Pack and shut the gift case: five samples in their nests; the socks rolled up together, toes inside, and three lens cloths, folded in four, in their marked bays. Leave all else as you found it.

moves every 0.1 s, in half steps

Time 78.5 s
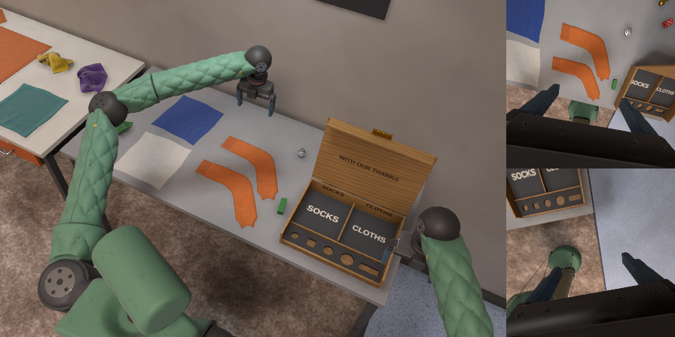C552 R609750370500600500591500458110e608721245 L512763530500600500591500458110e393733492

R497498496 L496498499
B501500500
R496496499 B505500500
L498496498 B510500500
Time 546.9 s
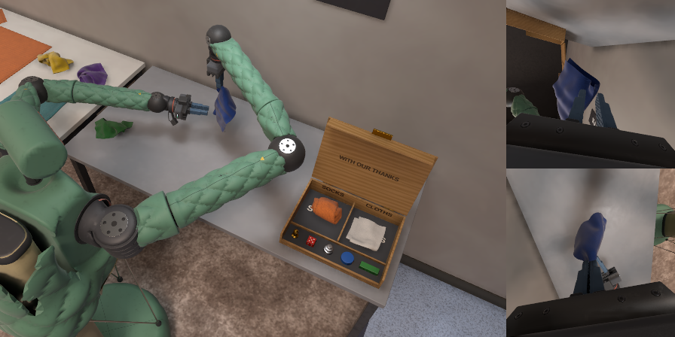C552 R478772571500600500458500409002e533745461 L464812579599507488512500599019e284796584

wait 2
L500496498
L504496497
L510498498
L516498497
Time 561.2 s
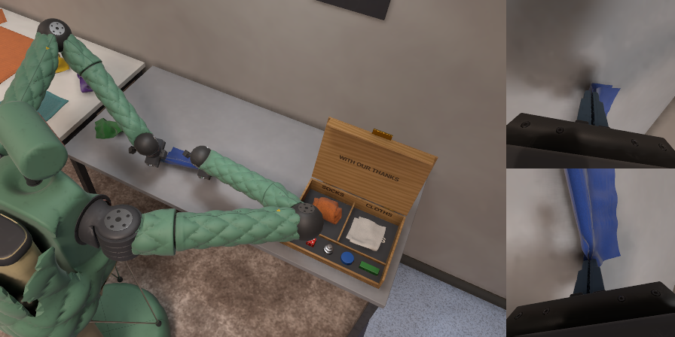C552 R469852531510591541520458589002e548775419 L416852545512591540523458588002e328726579

R506448507480500502500 L495452507481500506500
R503446505478500502500 L495450507479500508500
R503446505478500502500 L495448507479500508500
R506446507476500505500e494468530 L493450506477498509500e463480497
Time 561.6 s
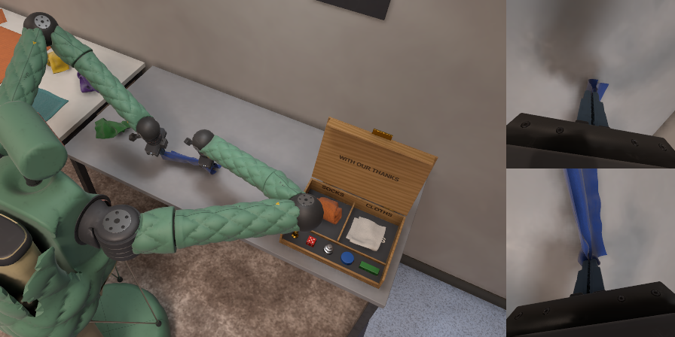C552 R469842532507596527521472594002e547769424 L416842546508596527525472593002e319720579

R505446505476500505500e494466532 L493450506475498507500e463484497
R503444505475500505500 L495448505475500507500e464494501
R503446504476500503500 L495448505477500509500
R503448504476498503500 L495450505477500509500
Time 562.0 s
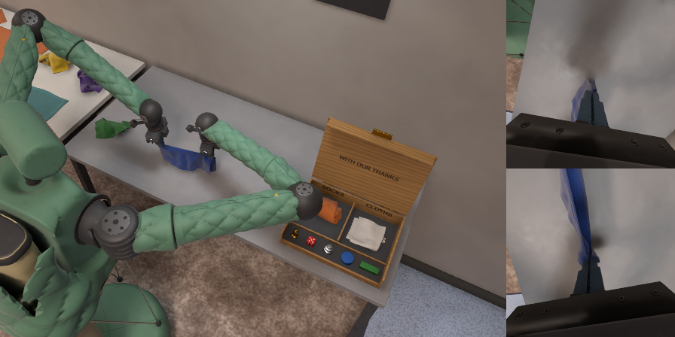C552 R470832534502599511523489597002e546762429 L417832548504599511525489596002e310716578

R503452504478498504500 L495456505479500506500
R503460504484500503500 L495466503483500506500
R502470502490500500500 L494476501489500504500
R502484498494500499500 L494486499
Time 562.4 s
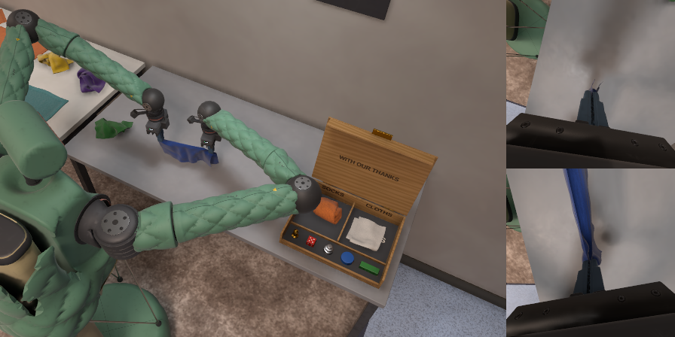C552 R470826535500600501522499597002e545759433 L417826548501600500526500597002e305718579

L493494497
hold
hold
hold
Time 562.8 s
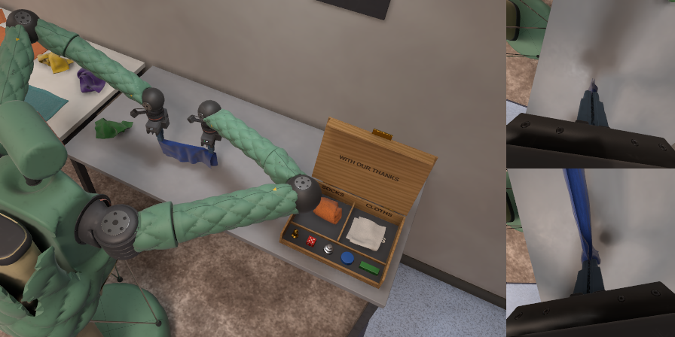C552 R470826534499600500523500597002e545759434 L417825548501600500526500597002e305718579

hold
hold
R502496498
hold
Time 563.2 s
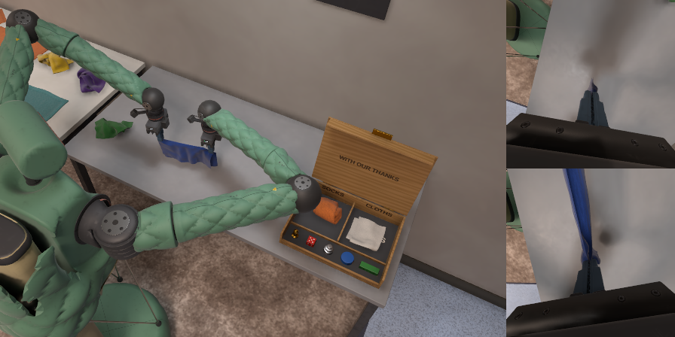C552 R470826534499600500523500597002e545759434 L417825548501600500526500597002e305718579

hold
hold
hold
hold
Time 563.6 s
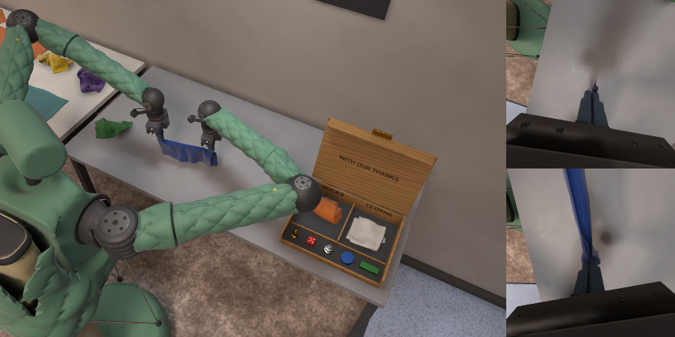C552 R470826534499600500523500597002e545759434 L417825548501600500526500597002e305718579

hold
hold
hold
hold
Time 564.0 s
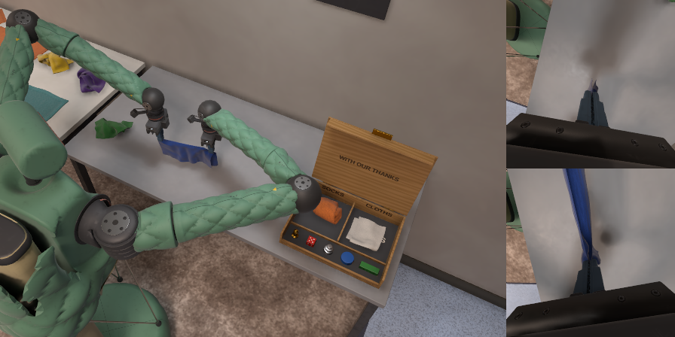C552 R470826534499600500523500597002e545759434 L417825548501600500526500597002e305718579

hold
R502500502496498499500 L495502503496500503500
R503504505490498500500 L495508507491500506500
R502510512484500503500 L497514513485500507500
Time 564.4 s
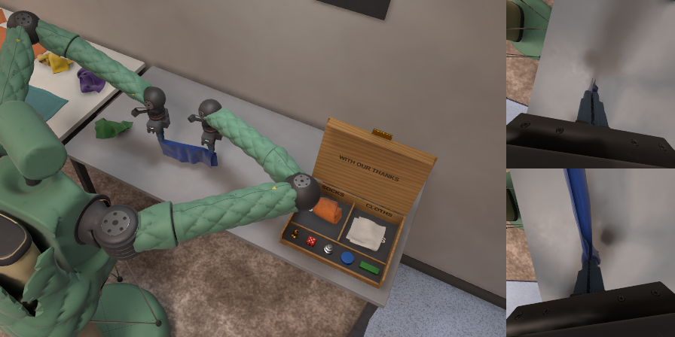C552 R470827535498600496522504597002e545759436 L417826549500600496526504597002e305719580

R506514519480500504500 L500516518479500506500
R506516521476500505500 L501518522477500507500
R505516524476498505500 L501518524477500507500e510552516
R507514525478498504500 L501516526479500506500e513546514
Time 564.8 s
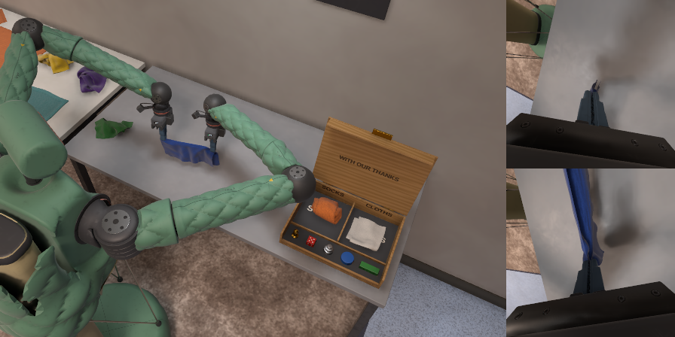C552 R471831540494598480522521595002e542760444 L418830554496598480525520595002e304728583

R508510527482500504500 L504512528483500506500
R508508529486500501500 L504512528487500505500
R508508531490498500500e480504551 L504510530491500504500
R509508533492498502500 L505510534491500504500
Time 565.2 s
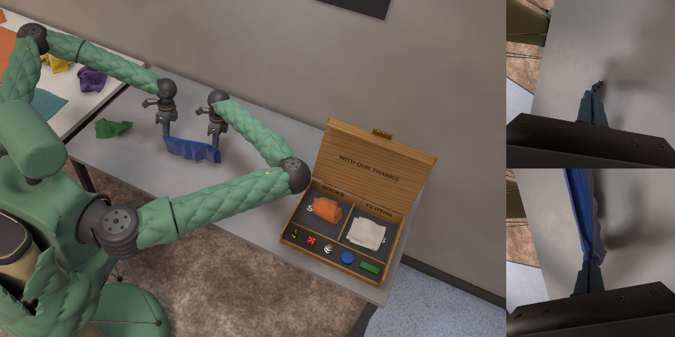C552 R473834547492595471521530593002e539761453 L420833561493596471525529592002e305734584

R509506535492500502500 L503510534491500504500
R509506533492500502500 L505510532492500502500
R508508531492498500500 L503512532492500502500
R508510531492498502500 L503512532493500504500
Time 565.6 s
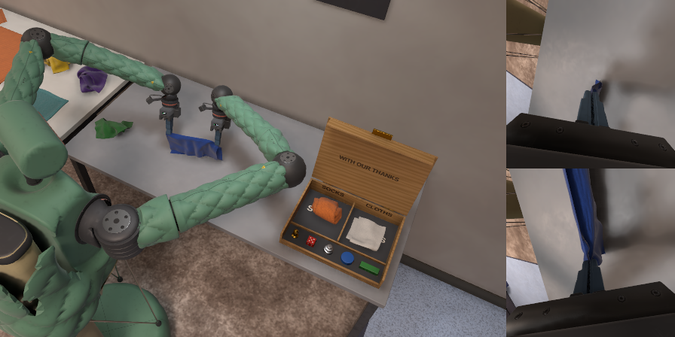C552 R475836554491594466521535591002e536762460 L422836568492594466524535590002e307740586

R508510531490498502500 L503514532491500504500
R508512531490500502500 L505516532491500504500e527530505
R508514531492500500500 L505516532492502502500e527532505
R508514529492498500500 L504516530492502502500
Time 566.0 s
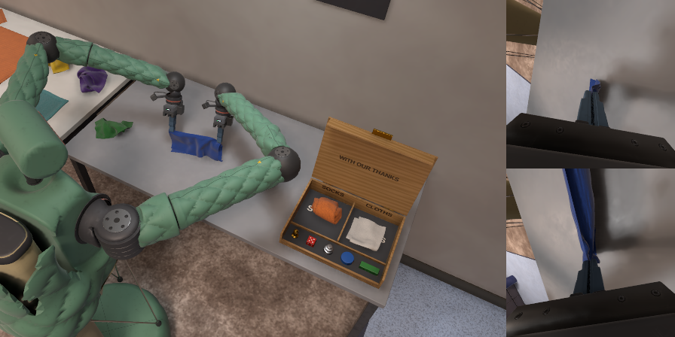C552 R476840561489591460520542589002e532765467 L424839574490591460524541588002e310744586

R508514527492498502500 L502518528493500504500
R508516529492498502500 L502518530493500504500
R508516529492500502500 L504518528492500502500
R508516527492500502500 L504520528492500502500
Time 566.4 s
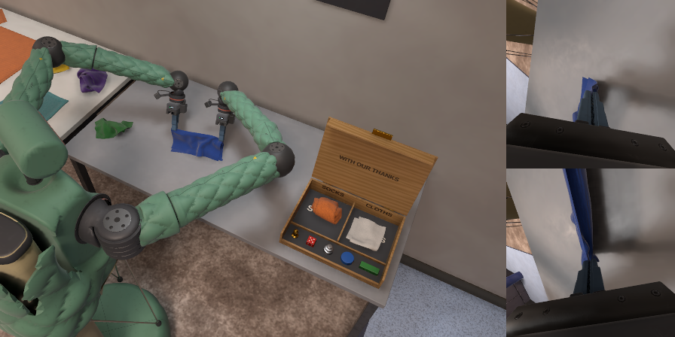C552 R478844567487588454520547586002e529767474 L425843581489588455523547585002e313750587

R508518527492498502500 L504520528493500504500
R510518527494498501500 L504522528493500504500
R508518527494498501500 L504520528494502501500
R508518527494500501500 L502520530494502501500
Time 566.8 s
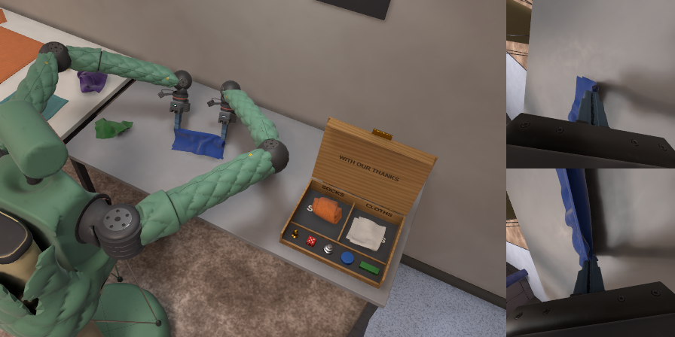C552 R480848573486586450518552584002e524771480 L427848587488586450522551583002e316756587

R508520527494500499500 L502522528494500501500
R508520527494498499500 L502522528495500503500e542534497
R508520527494498501500 L503522526495500503500
R510518527 L503522526495500503500
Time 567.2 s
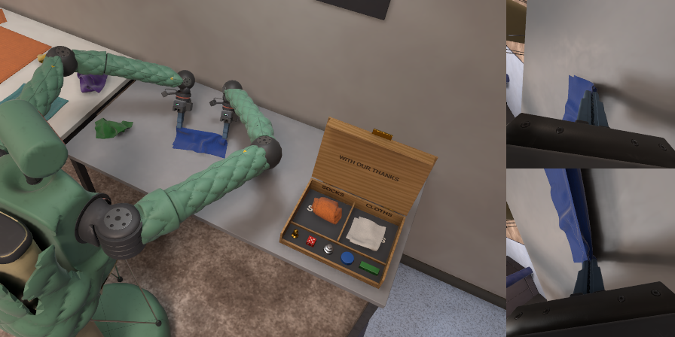C552 R481853578486583447518555581002e519774487 L429852592486584447521555581002e321760587

R510520527496500501500 L503522526496500501500
R507518525494498499500 L503520526496502501500
R506516521 L501518522496502501500
R505510515498498500500 L499514516496500501500
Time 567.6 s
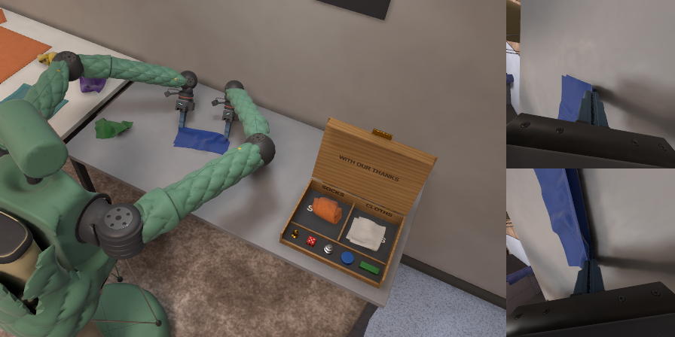C552 R483858584485581444518558580002e514777493 L430857598486581444521558579002e325766587

R504506509498500500500 L498508511
L497504505
L496500501
hold
R502496500
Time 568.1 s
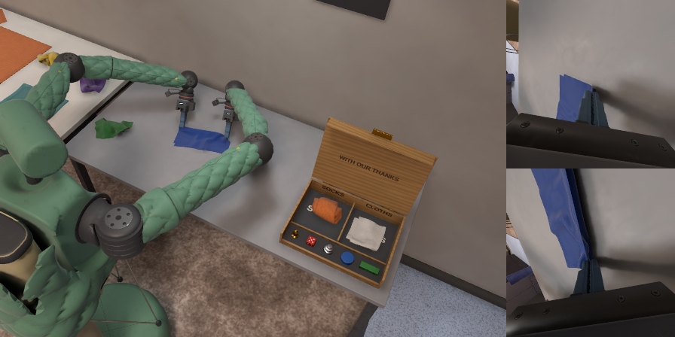C552 R483858585485581443518559579002e512778495 L430858599486581443521558579002e326767587

R502496500500498500513 L496498499498500502513
hold
hold
hold
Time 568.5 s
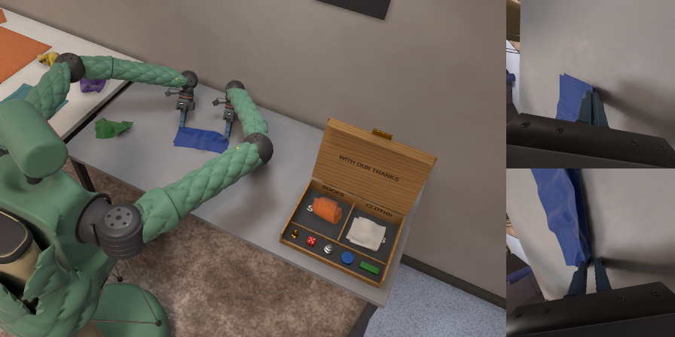C552 R483859585485581443517559579015e512778495 L430858599485581443520559578002e327767587

L498498498
hold
R498496498500500500505 L498498498500502500505
hold
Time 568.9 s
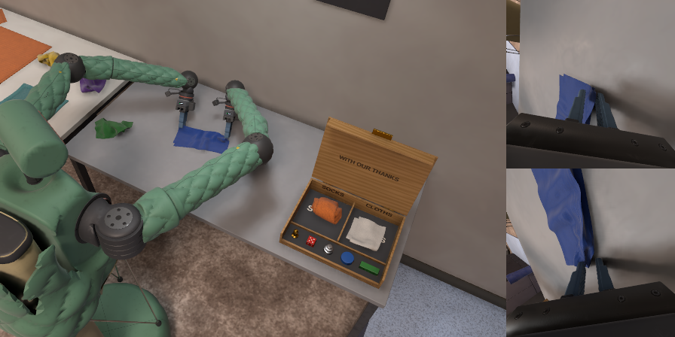C552 R483858585485581443517559579020e512778495 L430858599485581443521559578020e327767587

hold
R498494502 L499494504
R500490508 L500490508
R500486512 L502486512
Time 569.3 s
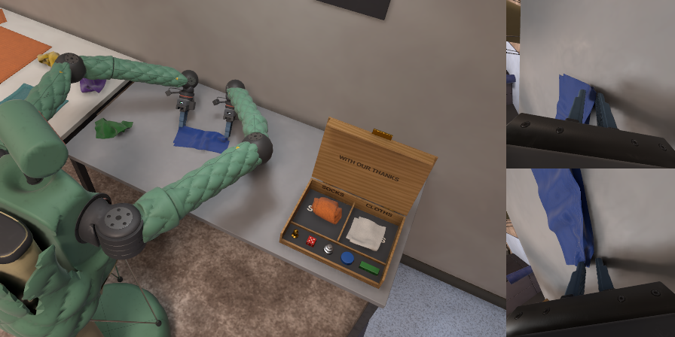C552 R484858586485581443517559579020e511778496 L430858600485581443521559578020e327767586

R501484516 L503484516
R504480522 L504480522
R505478525 L503478526
R506474529e452492547 L504476530
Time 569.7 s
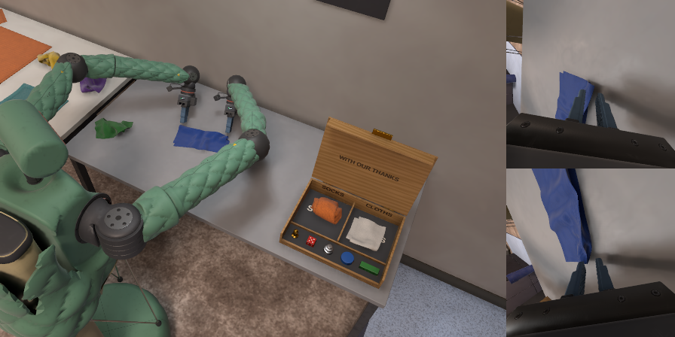C552 R485855591485581443517559579020e508777499 L432854604485581443521559578020e330767586

R504474528e449482549 L504476530
R502480518e457486539 L504482518
R501492504e470506525
hold
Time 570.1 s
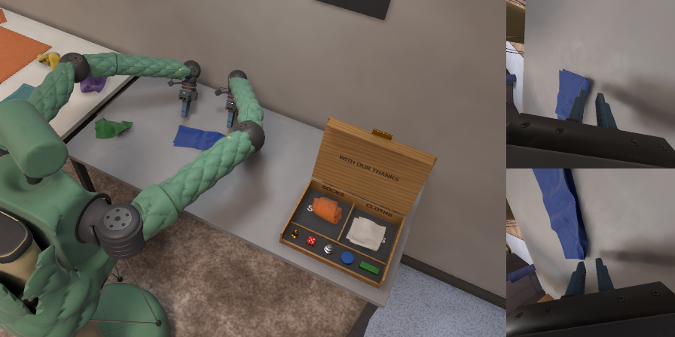C552 R486852595485581443517559579020e504772503 L433851609485581443521559578020e332766586

hold
R496496493505500497503 L496496493505498497503
R494492489511500496508 L497492486511498496508
R490486482517502494500 L496486480519500494500
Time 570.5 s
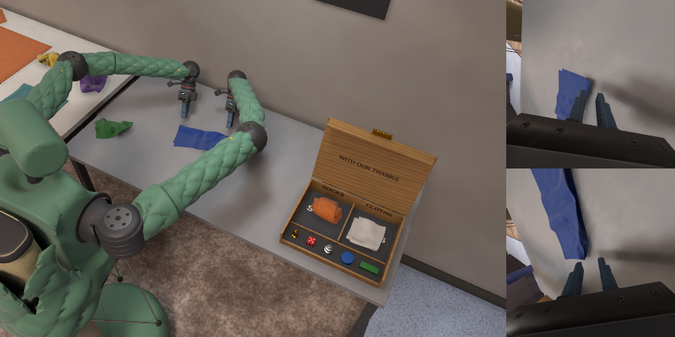C552 R486851594486583446518556581028e507770500 L432851608486583446521556580021e329764586

R487484476523502493507 L497484474525500495514
R486484470529502492500 L494484471529500492500e484462501
R483484469531502492506 L495484466531500492505
R483488467531502492500 L495486464531498492500
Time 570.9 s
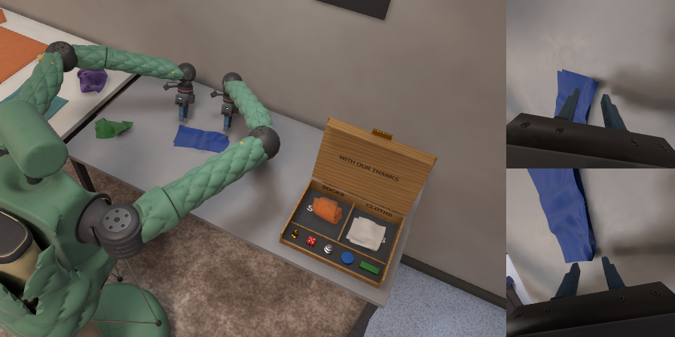C552 R483849588491593463522538590041e518765489 L432848602491593463524538589040e322753586

R481492467531502492500 L496492460531498492503
R477500458533502491500 L493500455533500491500
R474506452531502492504 L491508449531500492500
R476510452527500494500 L493510446527500492500
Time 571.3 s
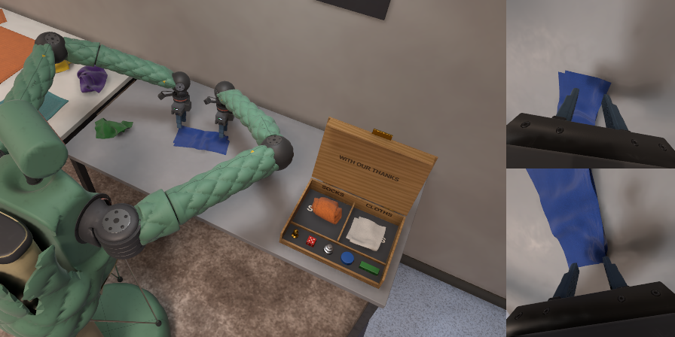C552 R479849580497599486525515596045e528761475 L431849593497599486525515596043e317743586

R479510459524500495500 L495512454523500493500
R483510469518500496500 L495508466517500494500
R485506479512500498500 L495508475512500498503
R492502489506500499500 L496500489506500499500
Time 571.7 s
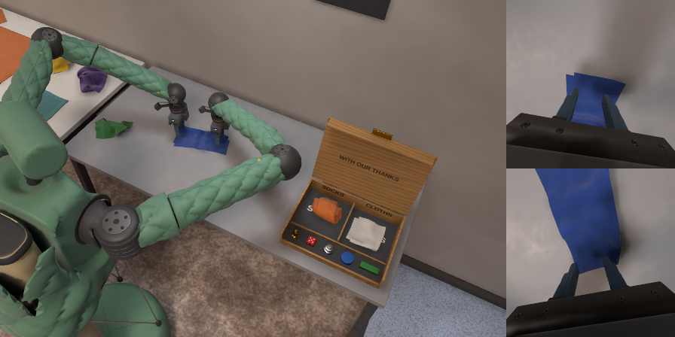C552 R475851574500600499525501597045e533761466 L430851585500600499525501597043e317738584

R495498495
R498496498 Le513510501
L498498498
hold
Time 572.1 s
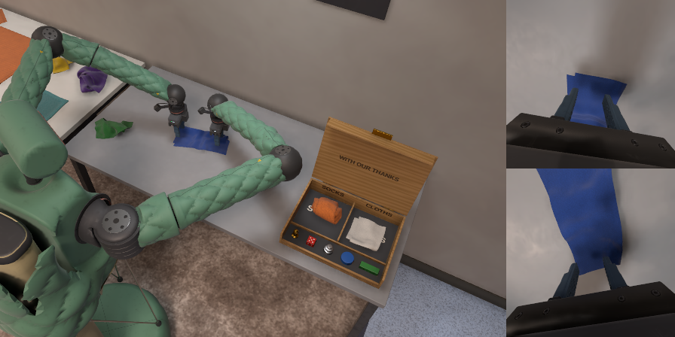C552 R475851573500600500525500597045e533761466 L430851585500600500525500597046e317737584

hold
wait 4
R498496500
hold
hold
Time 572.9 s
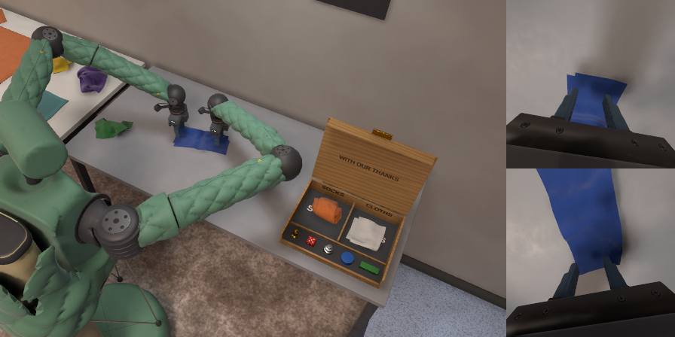C552 R475851573500600500525500597045e533761466 L430851585500600500525500597046e317737584

hold
R498504498 L498504498
R498510498 L498510498
R498518498 L499518496
R498520500 L499520496
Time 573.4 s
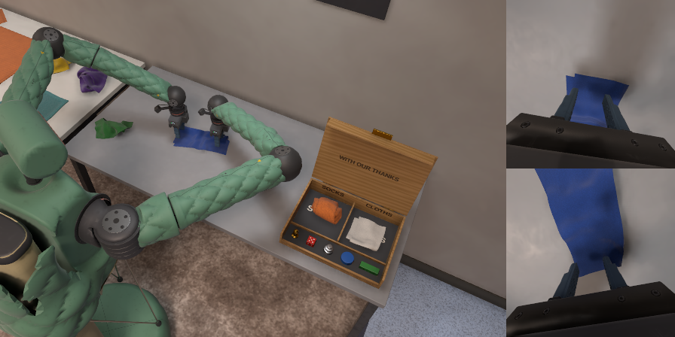C552 R475854573500600500525500597045e533763466 L430854585500600500525500597046e318738585

R498520498 L499520496
R498518498e491510516 L500518498
R498516498e491510516 L500516498e519522502
R498512498 L497514496
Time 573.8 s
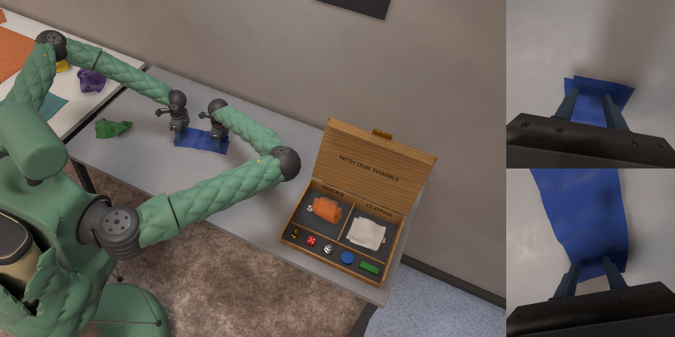C552 R475859573500600500525500597045e533764467 L431859584500600499525501597046e319741585

R500508498 L500506498
R497512496 L497512496
R498506500 L498506500
R498502500 L498504498
